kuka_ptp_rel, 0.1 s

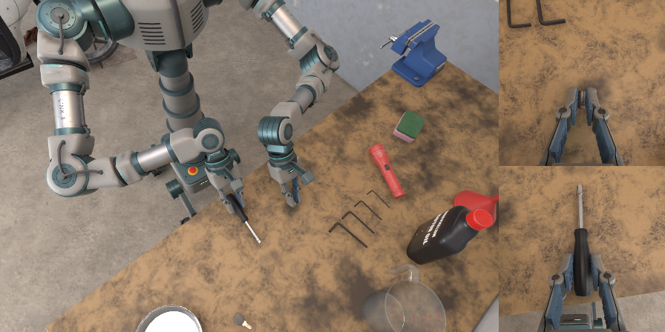R joints 60 29 -71 113 -148 93 72, 520 -79 21, 55 -1 -83, 0 -100 1, 23. L joints 62 23 -69 97 -147 87 64, 592 65 21, 56 1 -83, 0 -100 -1, 10. Torso joints 379. Base. Camera 761 -231 789, -37 29 -88, 55 83 4

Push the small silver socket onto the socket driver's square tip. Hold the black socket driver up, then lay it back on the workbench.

R: PTP_REL {A1 0.41, A2 -0.06, A3 0.34, A4 0.30, A5 0.49, A6 0.59, A7 -0.06}
R: GRIP(0.0)
L: PTP_REL {A1 0.45, A2 0.05, A3 0.30, A4 0.39, A5 0.46, A6 0.64, A7 -0.08}
L: GRIP(0.3)
